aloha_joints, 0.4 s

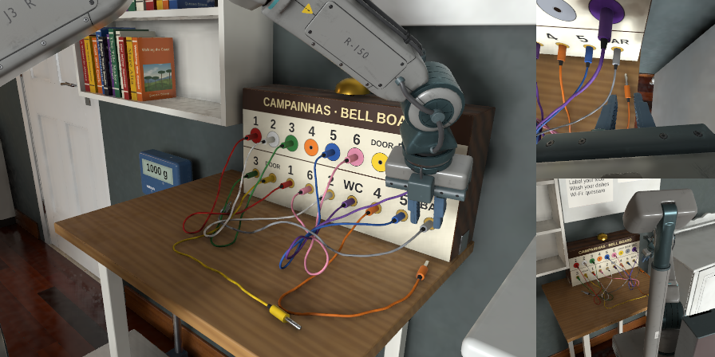R joints 19 54 -5 70 33 41 -63, 746 -202 118, 41 15 -90, 34 -94 0, 24. Torso joints 575. Camera 161 -542 394, 58 75 -32, 79 -61 1
[0.328, 0.935, -0.090, 1.223, 0.574, 0.719, -1.108, 0.22, 0.575]

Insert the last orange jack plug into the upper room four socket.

[0.353, 0.940, -0.069, 1.248, 0.580, 0.700, -1.154, 0.22, 0.575]
